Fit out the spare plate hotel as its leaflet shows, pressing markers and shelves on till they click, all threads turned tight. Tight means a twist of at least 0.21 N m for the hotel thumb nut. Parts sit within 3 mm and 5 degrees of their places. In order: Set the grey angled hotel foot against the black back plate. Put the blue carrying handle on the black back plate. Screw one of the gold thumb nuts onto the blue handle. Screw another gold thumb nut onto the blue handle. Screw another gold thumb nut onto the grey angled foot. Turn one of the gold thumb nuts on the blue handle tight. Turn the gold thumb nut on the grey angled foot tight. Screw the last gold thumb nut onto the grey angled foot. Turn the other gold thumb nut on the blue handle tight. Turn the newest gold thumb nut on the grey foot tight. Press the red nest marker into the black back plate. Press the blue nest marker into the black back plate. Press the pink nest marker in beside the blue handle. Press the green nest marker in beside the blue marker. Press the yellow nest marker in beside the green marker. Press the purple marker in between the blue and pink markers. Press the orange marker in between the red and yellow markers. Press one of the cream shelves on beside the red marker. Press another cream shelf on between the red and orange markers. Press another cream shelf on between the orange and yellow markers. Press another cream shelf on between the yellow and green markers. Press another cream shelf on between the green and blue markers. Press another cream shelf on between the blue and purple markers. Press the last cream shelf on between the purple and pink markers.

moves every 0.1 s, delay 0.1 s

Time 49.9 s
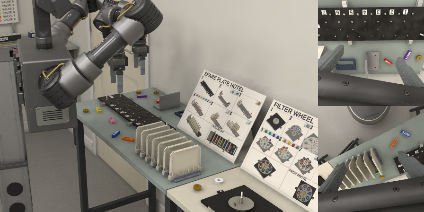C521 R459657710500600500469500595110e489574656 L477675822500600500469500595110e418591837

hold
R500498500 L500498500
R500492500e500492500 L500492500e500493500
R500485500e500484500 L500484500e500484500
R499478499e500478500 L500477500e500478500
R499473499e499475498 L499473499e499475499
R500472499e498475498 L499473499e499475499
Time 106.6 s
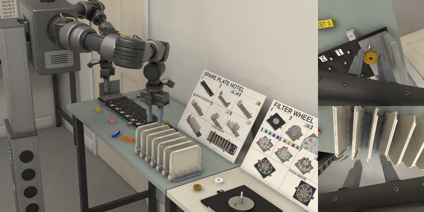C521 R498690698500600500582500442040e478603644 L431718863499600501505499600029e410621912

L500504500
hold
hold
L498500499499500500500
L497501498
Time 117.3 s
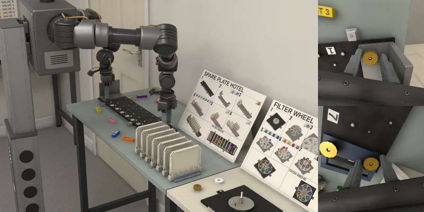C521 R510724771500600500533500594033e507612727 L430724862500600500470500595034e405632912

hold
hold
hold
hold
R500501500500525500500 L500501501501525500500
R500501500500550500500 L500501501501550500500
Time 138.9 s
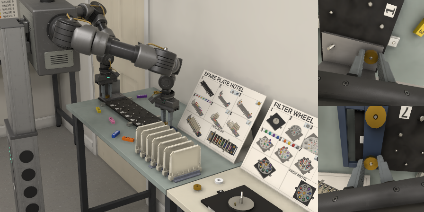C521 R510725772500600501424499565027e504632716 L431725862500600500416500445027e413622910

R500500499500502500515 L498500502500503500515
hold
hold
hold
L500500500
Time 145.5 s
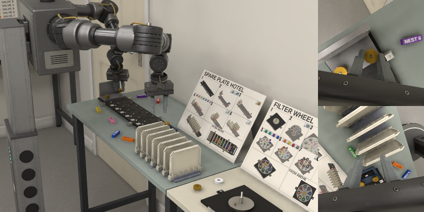C521 R501687717500600501404500471039e492597661 L448719872507594533598500480027e431617895

L500505500
L500506500
L500507500
L500507500
L500506500
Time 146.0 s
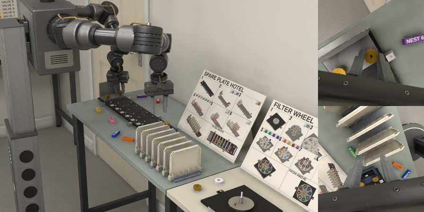C521 R501687717500600501404500471039e492597661 L448722872507594533598500480027e431620895

L500504500
L500502499
hold
R500500500
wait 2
L500502499499499500519
hold
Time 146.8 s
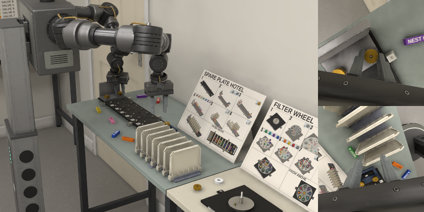C521 R501687717500600501404500471039e492597661 L448723872507594534598500480027e431620895

hold
hold
hold
hold
R499502505500490500503 L499496500
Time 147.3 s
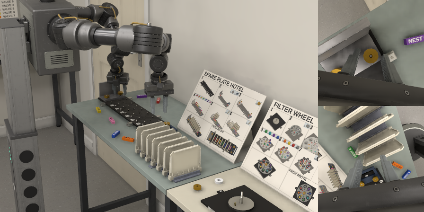C521 R501687717500600501404500471039e492597661 L448724872506594533598500481046e431621895

R497507514500474500500 L500491501500499500500
R496511522500458500500 L500488501500497500496
R496512525500449500500 L500488501499495500500
R496512524500445500500e514503525 L499490500498489500500
R496511522500445499500e513502525 L498493500496481500500e502487500
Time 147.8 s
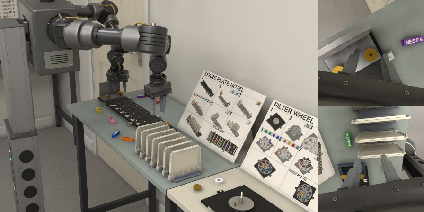C521 R500691725499600500437500422042e498599671 L448719872505594533599500486042e430617896

R496510520500444499500e512502524 L498496499495474500500e503485499
R496509519500444500500e511503523 L499496499495471500500e499489503
R496510519500444500500e509505522 L498498499495471500500e494498507
R497509519500444500500e508506521 L498498499495471499500
R497509519500444500500e508503521 L499498500495471498500
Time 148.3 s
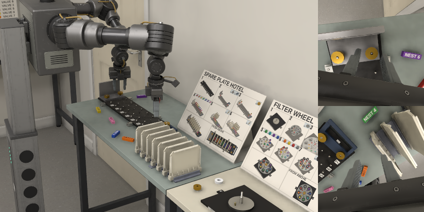C521 R498696735500600500529500404042e503600682 L447717872492597524595500531042e429613898

R496509519500444500500 L499498499495471497500
R496509519501444500500 L499497499495471497500
R496510518500444500500 L499499498496472497500
R497509519500443500500 L501498499496471496500
R497509519500443500500e506503523 L501498499497471496500
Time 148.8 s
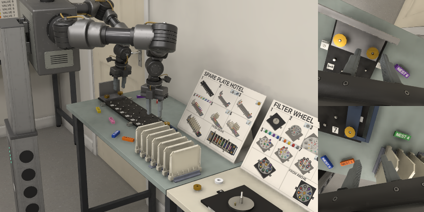C521 R496701743500600500592500461042e506602691 L446716871488599512572500569042e424614903

R496510519501444500500e505503523 L500498500497471496500
R496511520500444500500e505503525 L500498500497472495500
R495513521500444500500e504505526 L500498500498472495500
R496513522500444500500e503505527 L502497501499471494500
R497517520500449500500e502508525 L502498502499471495500
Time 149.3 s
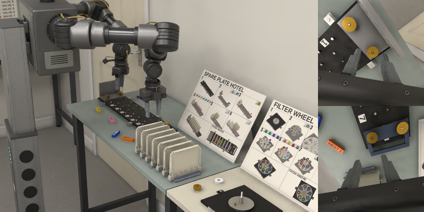C521 R494707755500600500577500563042e508605707 L447715871493600502524500597042e416616909

R497521516500457500500 L502498502499471495500
R498518511500471500500 L502498501500477496500
R499510504500486500500 L501499500500488497500
R500502501
hold
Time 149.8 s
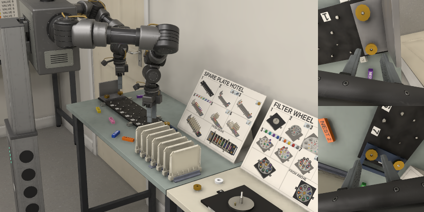C521 R493714761500600500534500594042e509609714 L448714872500600500488500599042e412617912

hold
R500511500 L499512501
R500522501 L499523501500501500500
R499526501 L499526501
R500520501501500500460 L501520500500500500460
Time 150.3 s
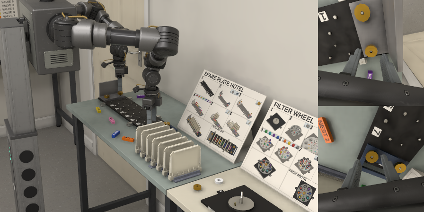C521 R493720761500600500534500594042e508614715 L447720872500600500489500599042e411622911

R500512500500500500460 L500512500500500500460
R500505499500500500460 L499505499500500500460
R500500500500500500466 L500500500500500499461
R499500499
L500500500500500500500
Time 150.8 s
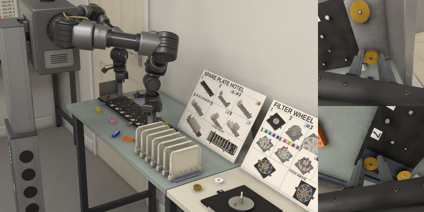C521 R493724761500600500534500594027e508617715 L448724872500600500489500599029e412624910

hold
hold
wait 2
R499500499500524500500 L500500500500525500500
R499500499500548500500 L500500500500550500500
R499500499500562500500 L500500500500563500500e505491499
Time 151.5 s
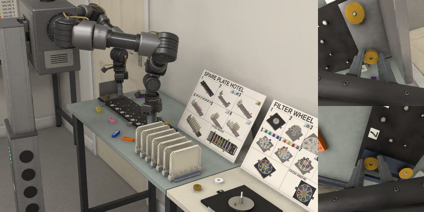C521 R493724761500600500561500579027e507618714 L448724872500600500521500598029e412623910

R499500499500563500500 L500500500500564500500
R499500499500564500500 L500500500500565500500e508488497
R499500500500563500500 L500500500500565500500
R499500500500563500500 L500500501500565500500
R500500500500563500500e498508495 L500500501500564500500e507489497
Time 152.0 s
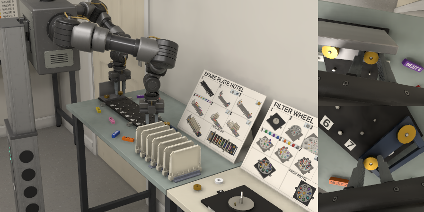C521 R493724761500600500599500483027e506624710 L448724872500600500597500525029e415618909

R500500500500564500500 L500499501500565500500
R500500499500564500500 L500499501500565500500e504494498
R500500499500562500500 L500499501500564500500
R500500499500562500500 L500499500500564500500e500500500
R500500499500563500500 L500499500500565500500e500500500
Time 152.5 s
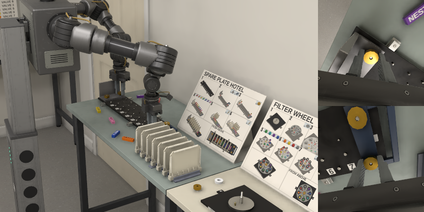C521 R493724761500600500530500405027e505629707 L448724872500600500564500423029e417615908

R500500499500563500500 L500499500500565500500e500500500
R500500499500563500500e498505498 L500499500500565500500e499502501
R500500499500562500500e501497502 L500499500500564500500
R500500499500562500500 L500499500500564500500e500500500
R500500499500562500500e500500500 L500499500500564500500
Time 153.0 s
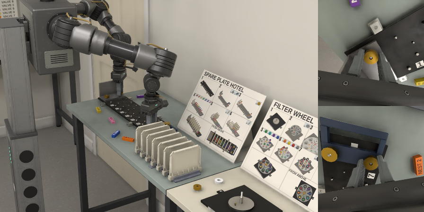C521 R493724761500600501429500429027e505630707 L448724872500600500458500409029e417615908

R500499499500563500500e501498501 L500499500500564500500e499499500
R500499499500563500500 L500499500500565500500e498502501
R500499499500563500500e499502499 L500499500500565500500
R500499498500563500500e501497501 L500499500500563500500
R500499498500563500500 L500499500500554500500
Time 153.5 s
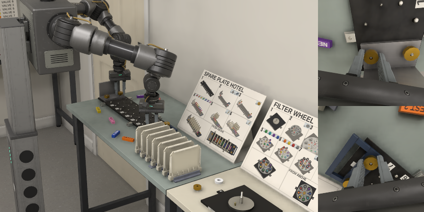C521 R493724761500600500405500530027e504630707 L448724872500600500400500497029e418614908

R499499498500560500500 L500499500500542500510
R499499499500548500500e498505498 L500499500500524500509
R499499499500533500511 L500499500500506500500
R499499499500517500500 L499499500500477500500
R499499499500502500500 L498500500500452500500
